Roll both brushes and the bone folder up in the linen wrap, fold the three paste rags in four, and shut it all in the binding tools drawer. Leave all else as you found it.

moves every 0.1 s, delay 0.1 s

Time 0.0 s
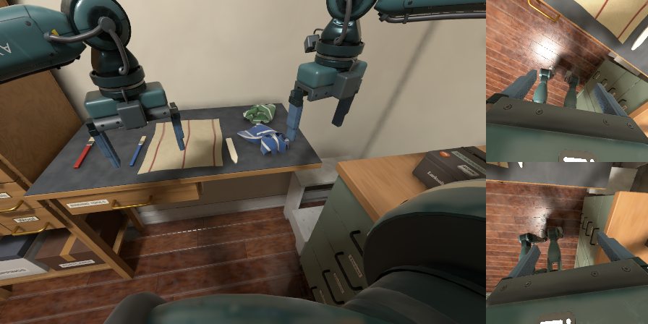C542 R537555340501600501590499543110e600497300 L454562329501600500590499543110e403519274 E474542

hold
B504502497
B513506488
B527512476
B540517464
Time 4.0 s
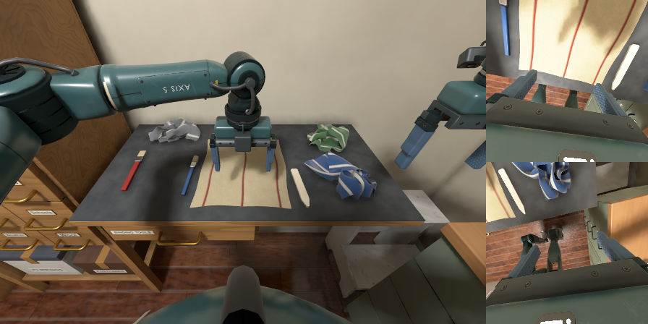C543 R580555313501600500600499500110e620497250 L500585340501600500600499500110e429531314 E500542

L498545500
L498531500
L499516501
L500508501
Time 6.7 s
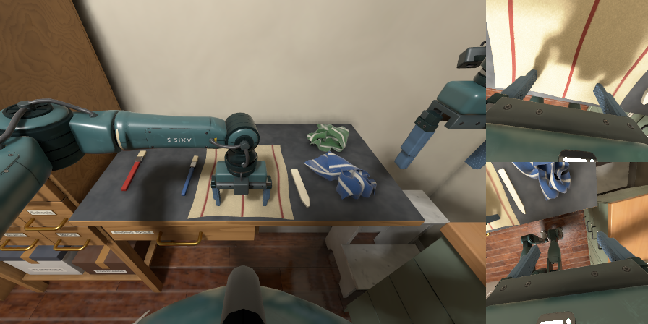C543 R580555313501600500600499500110e620497250 L499606332500600500600500500110e426542314 E500542

L492477504
L482476509
L473484513
L468489515e478489493
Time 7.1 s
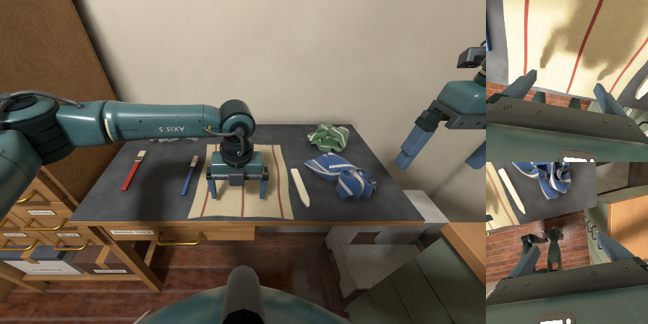C543 R580555313501600500600499500110e620497250 L495600334501600500600499500110e423538313 E500542

L467491515e477492492
L467490515500500501500
L466491516
L462495517
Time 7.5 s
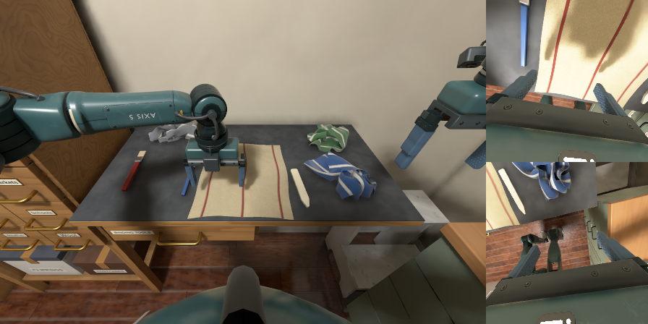C543 R580555313501600500600499500110e620497250 L482595340500600500600500500110e413535310 E500542

L456498518
L452500518500499500500
L451500519
L452501519500499500500
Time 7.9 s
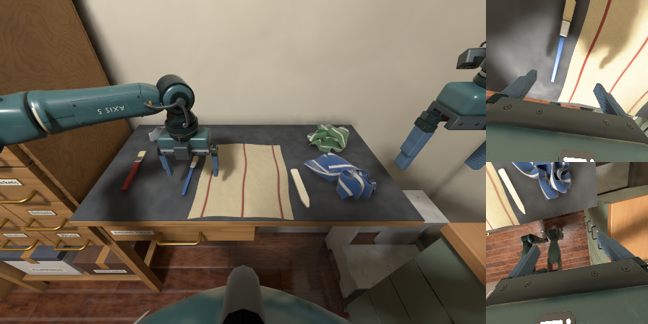C543 R580556313501600500600499500110e620497250 L464594348500600500600500501110e402535305 E500542

L452500519500498501500
L452500518
L452500519500499500500
L452500519500499500500
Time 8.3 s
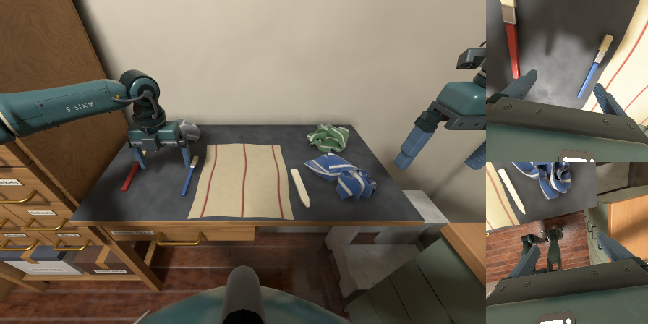C543 R580556313501600500600499500110e620497250 L444594356500600500600500503110e394536299 E500542

L452500519
L452500519500499501500
L455500517
L472500511500499500500
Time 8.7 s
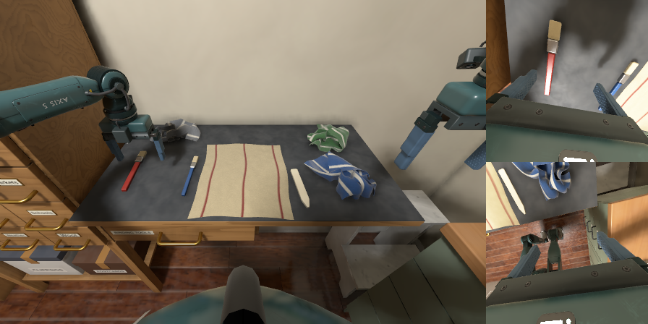C543 R580556313501600500600499500110e620497250 L424594364500600500600500504110e391537296 E500542

L490500504
hold
hold
hold
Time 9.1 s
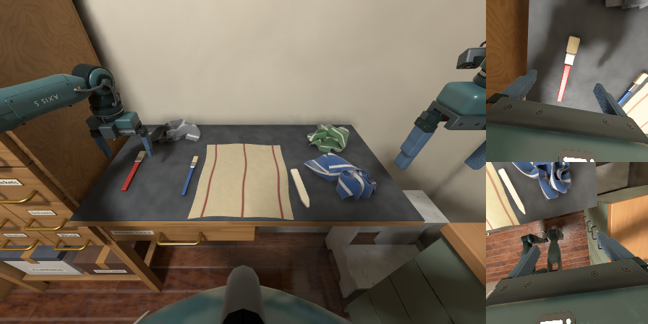C543 R580556313501600500600499500110e620497250 L416594366500600500600500505110e390538296 E500542

L499507500500500500460
L499513500500500500460e501501501
L499517500500500500460
L499515500500500500460
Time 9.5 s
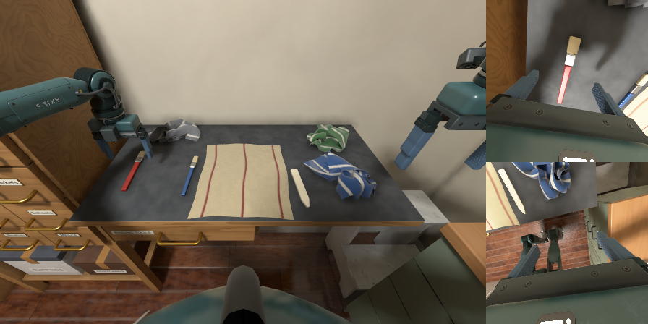C543 R580555313501600500600499500110e620497250 L416596366500600500600500505100e390538296 E500542

L499516500500500500460
L499516500500500500460
L500512500500500500467
L500509500
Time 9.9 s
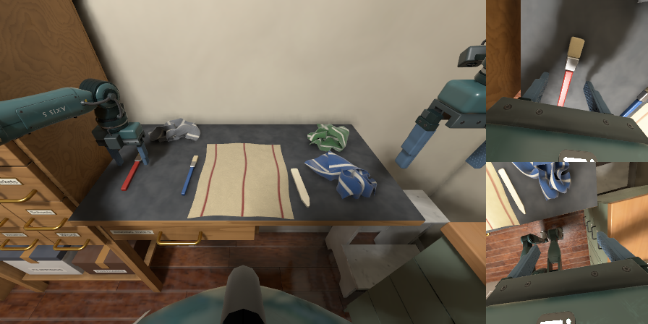C543 R580555313501600500600499500110e620497249 L416603366500600500600500505064e391540296 E500542

L500507500
L500507500
hold
hold
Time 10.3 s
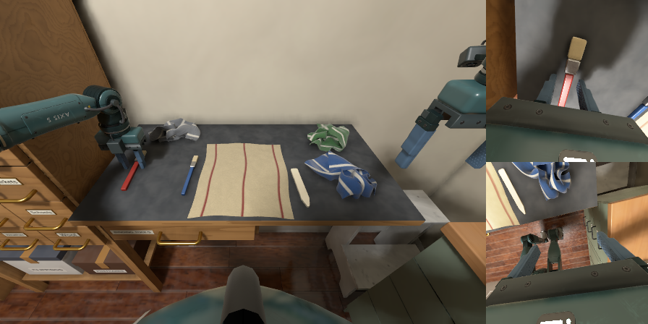C543 R580555313501600500600499500110e620497249 L416606366500600500600500505040e391541296 E500542

hold
L500501500500500500492
hold
L499501500500500501492
